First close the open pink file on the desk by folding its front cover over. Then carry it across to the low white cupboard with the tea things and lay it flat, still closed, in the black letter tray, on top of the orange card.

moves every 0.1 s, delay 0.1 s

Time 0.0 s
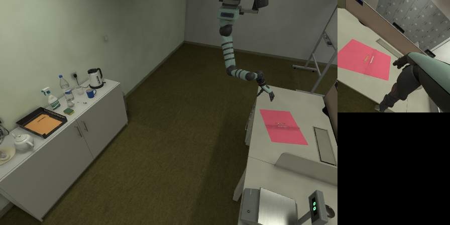C542 R722753588500600500592500460096t515488623i526605624m505606625r484606622l460602603e655719647

hold
B499498503
B497492511
B493483521
B490474532
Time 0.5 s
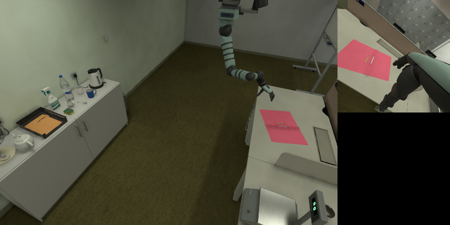C542 R723753589500600500593500463096t515488623i526605624m505606625r484606622l460602603e654719645

B487467542
B485460551
B483454559
B482448566
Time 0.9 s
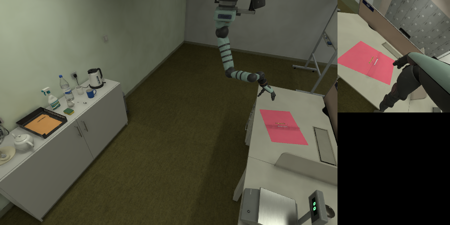C542 R726753590500600500597500477096t515488623i526605624m505606625r484606622l460602603e649719635

B481444571
B480441574
B480440576
B479439577
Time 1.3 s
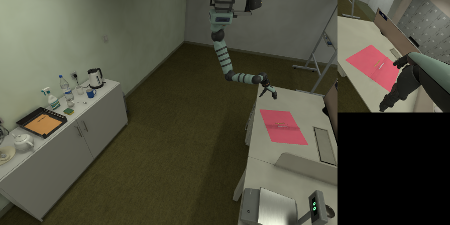C542 R730753592500600500600500500096t515488623i526605624m505606625r484606622l460602603e645719619

B479439577
B480441575
B481444572
B482448566
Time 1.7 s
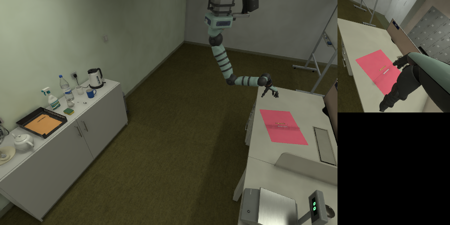C542 R734753595500600500597500523096t515488623i526605624m505606625r484606622l460602603e645719602

B484453559
B486460551
B487467543
B490474534
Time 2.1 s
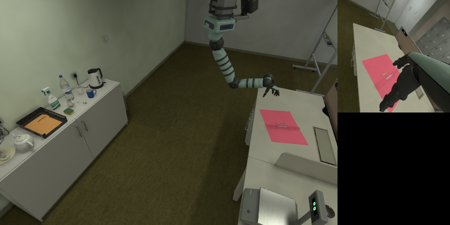C542 R736753598500600500592500538096t515488623i526605624m505606625r484606622l460602603e647719590

B493482524
B496490513
hold
hold
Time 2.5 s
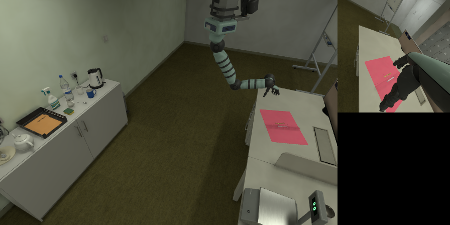C542 R737753599500600500590500543096t515488623i526605624m505606625r484606622l460602603e648719586

hold
hold
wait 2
R501500500500499500500
R503500501500497499500
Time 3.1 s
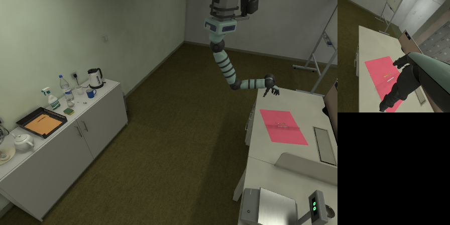C542 R737753599500600500590500543096t515488623i526605624m505606625r484606622l460602603e648719586

R505500501499495498500
R506500502499493497500
R508500503499491497500
R510500502499489496500
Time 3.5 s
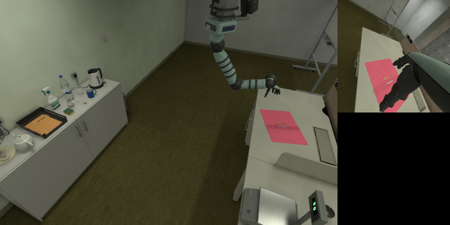C542 R740753600504600499585497552096t515488623i526605624m505606625r484606622l460602603e650718586

R513499502499487494500
R514499502498486493500
R516499502497486492500
R518498502497485490500
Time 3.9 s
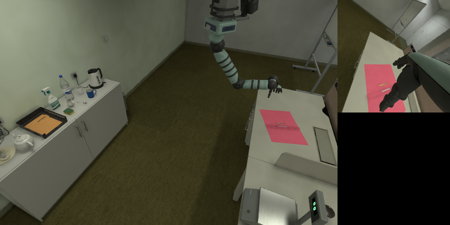C542 R747753601514599498572491569096t515488623i526605624m505606625r484606622l460602603e653715584

R519498501497485489500
R521497500497486487500
R522496500496486486500
R522496499495486486500
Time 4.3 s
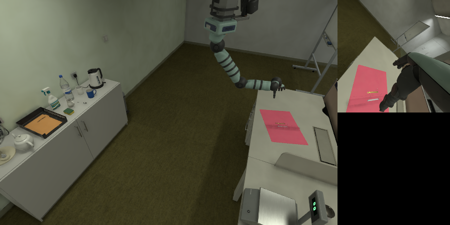C542 R756751601533594498552483584096t515488623i526605624m505606625r484606622l460602603e657711583

R523495497494487485500
R522495496494488484500
R521495496494489485500
R521494495493491485500
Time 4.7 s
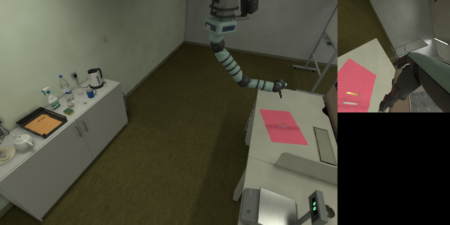C542 R767749600554584499531482593096t515488623i526605624m505606625r484606622l460602603e662707581

R520494494493493485500
R517495495493493486500
R516495494494494488500
R514496494494496489500
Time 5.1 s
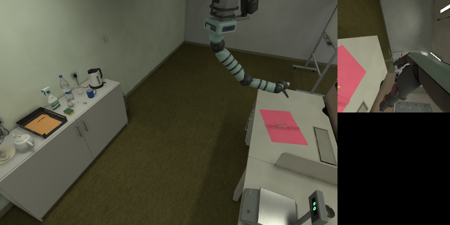C542 R776746598570571497518486597096t515488623i526605624m505606625r484606622l460602603e665703579

R512496495494497490500
R509497496495497493500
R507497497497498494500
R505498497498499496500
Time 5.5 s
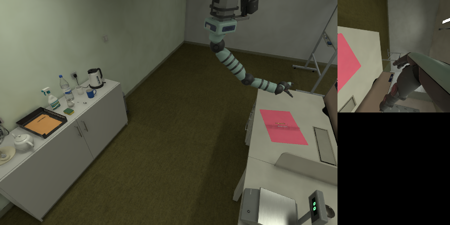C542 R781743595579561496512491599096t515488623i526605624m505606625r484606622l460602603e666701579

R502500499
R502499499499500499500
hold
hold
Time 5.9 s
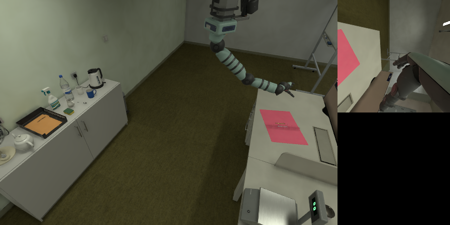C542 R781744595580560495512492599096t515488623i526605624m505606625r484606622l460602603e666701579

hold
hold
R500502500
R500505500e500505500
R500509500e500510500
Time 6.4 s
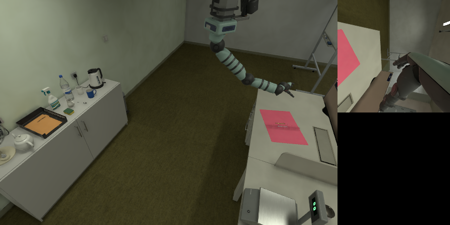C542 R782745595580560495512492599096t515488623i526605624m505606625r484606622l460602603e666702579

R499512500e500514500
R500515500e500516500
R500518500e501518500
R500521500e501519500
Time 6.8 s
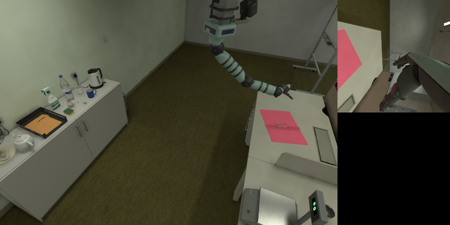C542 R781751595580560495512492599096t515488623i526605624m505606625r484606622l460602603e666709579

R500523500e501519500
R500524500e501519500
R500522500e501519500
R500519500e500519500
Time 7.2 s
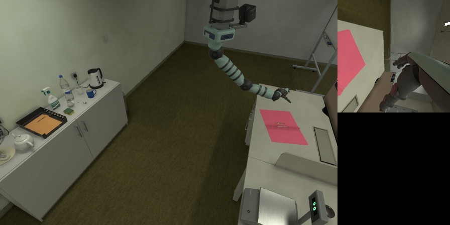C542 R781762595580560495511492599096t515488623i526605624m505606625r484606622l460602603e667717579

R500517500e500519500
R500518500e500519500
R500520500e501519500
R500519500e500519500
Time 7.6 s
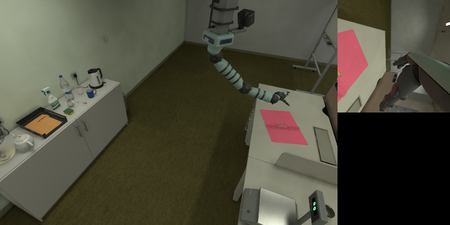C542 R781770595580560495512492599096t515488623i526605624m505606625r484606622l460602603e666726579

R500518500e500519500
R500518500e500519500
R500520500e501519500
R500520500e501519500
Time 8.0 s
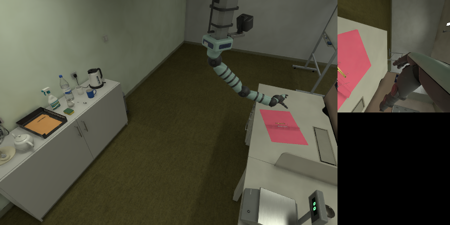C542 R781778595580560495512492599096t515488623i526605624m505606625r484606622l460602603e667734579

R500519500e500519500
R500518500e500519500
R500517500e500519500
R500518500e500519500
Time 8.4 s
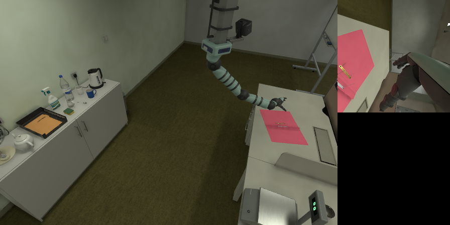C542 R781787595580560495512492599096t515488623i526605624m505606625r484606622l460602603e666742579

R500519500e500519500
R500519500e500519500
R500519500e500519500
R500519500e500519499
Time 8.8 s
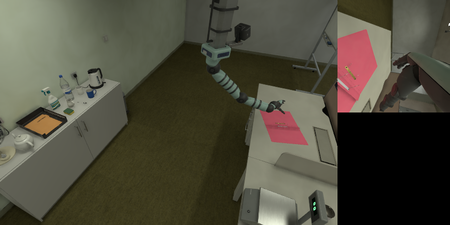C542 R781795595580560495512492599096t515488623i526605624m505606625r484606622l460602603e666751579

R500519500e500519499
R500519500e500519500
R500519500e500519500
R500519500e500519500
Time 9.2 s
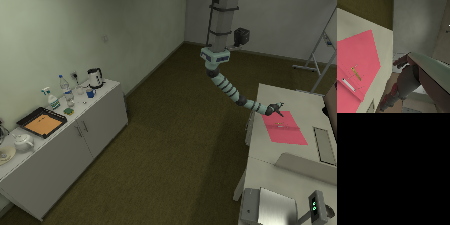C542 R781804595580560495512492599096t515488623i526605624m505606625r484606622l460602603e666759579

R500518500e500519500
R500518500e500519500
R500520500e500519500
R500519500e500519500
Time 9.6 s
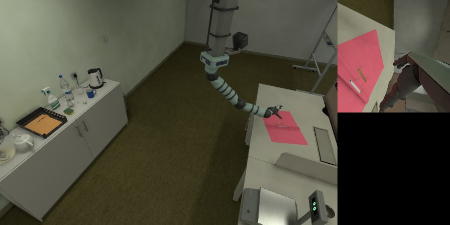C542 R781812595580560495512492599096t515488623i526605624m505606625r484606622l460602603e666768579

R500518500e500519500
R500519500e500519500
R500520500e500519500
R500519500e500519499
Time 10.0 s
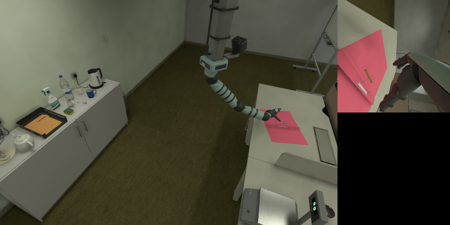C542 R781821595580560495512492599096t515488623i526605624m505606625r484606622l460602603e666776579

R500519500e500519499
R500519500e500519500
R500518500e500519500
R500518500e500519500
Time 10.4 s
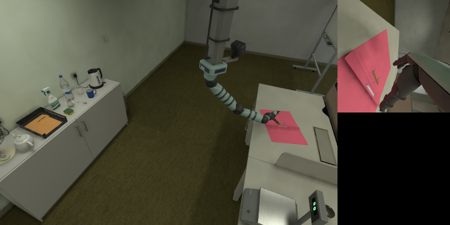C542 R781829595580560495512492599096t515488623i526605624m505606625r484606622l460602603e666784579

R500519500e500519500
R500519500e500519500
R500516500e500520500
R500513500e500520499
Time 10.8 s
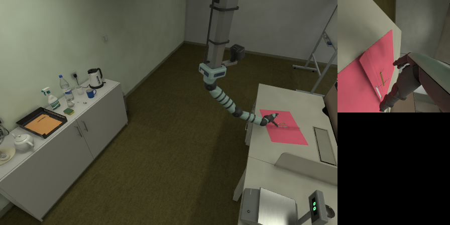C542 R781837595580560495512492599096t515488623i526605624m505606625r484606622l460602603e666793579

R500510500e500514499
R500506500e500507500
R500502500e500502500
Re500501500
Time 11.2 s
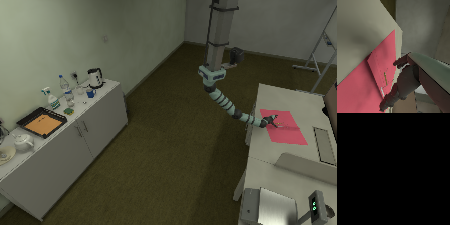C542 R781839595580560495512492599096t515488623i526605624m505606625r484606622l460602603e666797579

hold
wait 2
R500507500
R499514500
R498517501
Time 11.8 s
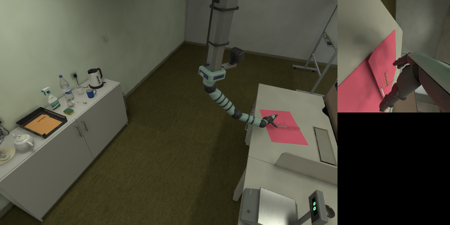C542 R781841595580560495512492599096t515488623i526605624m505606625r484606622l460602603e666797579

R499516501
R500514501500499500500
R499511501
R494506503500502500500
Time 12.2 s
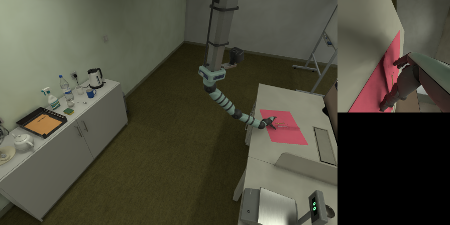C542 R781847596580560496511492599096t514488623i526606624m505606625r484606622l460602603e667796579

R486506509500504501500
R477506515500504501500t502500500
R473506518500505501500
R467506521500507501500t503500500
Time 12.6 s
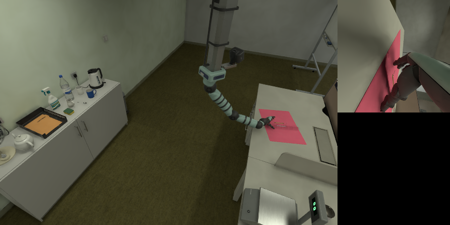C542 R775848599580559492516491598096t513488623i526606624m505606625r484606622l460602603e656809585

R463506525499508501500
R459505527499509501500t505500501
R457505528500510501500
R458505527500509501500t505501501i500499501
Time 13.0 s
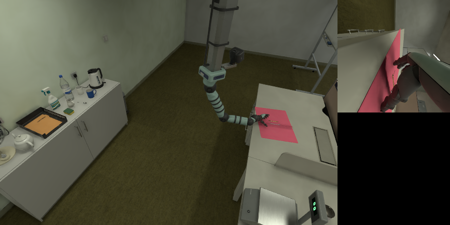C542 R760848609578559482528491596096t513487623i526606624m505606625r484606622l460602603e635824596

R464505523499508501500t506501501
R472505518500507501500
R479505513500505501500t506501501
R485505508t507501501
